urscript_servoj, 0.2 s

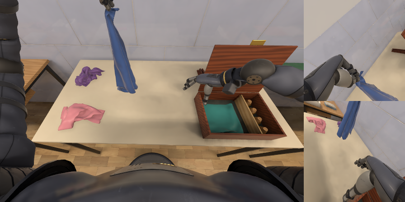R joints 93 77 -97 132 84 -47 17, 415 -201 218, -7 12 -99, 76 65 2, 96, tips 15 -10 124, 21 103 125, 4 104 125, -13 104 122, -28 102 103. L joints 89 35 -40 106 67 -96 32, 545 129 512, 26 -12 -96, -86 41 -29, 0, tips 15 -36 125, 21 -49 125, 7 -49 126, -13 -47 121, -28 -49 109. Torso joints 725. Base. Head 0 57. Camera 120 0 623, 54 0 -84, 0 -100 0
servoj([1.6196, 1.3495, -1.6955, 2.2967, 1.4696, -0.8277, 0.3047]) # right
rq_move(0) # right
set_thumb([0.015, -0.010, 0.124]) # right
set_index([0.021, 0.103, 0.125]) # right
set_middle([0.004, 0.104, 0.125]) # right
set_ring([-0.013, 0.104, 0.122]) # right
set_little([-0.028, 0.102, 0.103]) # right
servoj([1.5505, 0.6146, -0.6895, 1.8486, 1.1615, -1.6741, 0.5635]) # left
rq_move(255) # left
set_thumb([0.015, -0.036, 0.125]) # left
set_index([0.021, -0.049, 0.125]) # left
set_middle([0.007, -0.049, 0.126]) # left
set_ring([-0.013, -0.047, 0.121]) # left
set_little([-0.028, -0.049, 0.109]) # left
set_torso([0.725])
set_base([0.000, 0.000, 0.0000])
set_head([-0.0008, 0.9992])

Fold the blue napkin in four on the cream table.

servoj([1.5980, 1.3190, -1.6956, 2.2631, 1.4939, -0.7897, 0.3558]) # right
rq_move(14) # right
set_thumb([0.015, -0.005, 0.125]) # right
set_index([0.021, 0.101, 0.126]) # right
set_middle([0.004, 0.103, 0.125]) # right
set_ring([-0.013, 0.102, 0.122]) # right
set_little([-0.028, 0.102, 0.104]) # right
servoj([1.5160, 0.6332, -0.6480, 1.8332, 1.2263, -1.6180, 0.4538]) # left
set_thumb([0.019, -0.072, 0.109]) # left
set_index([0.019, -0.032, 0.118]) # left
set_middle([0.005, -0.038, 0.121]) # left
set_ring([-0.013, -0.048, 0.121]) # left
set_base([0.000, 0.000, -0.0001])
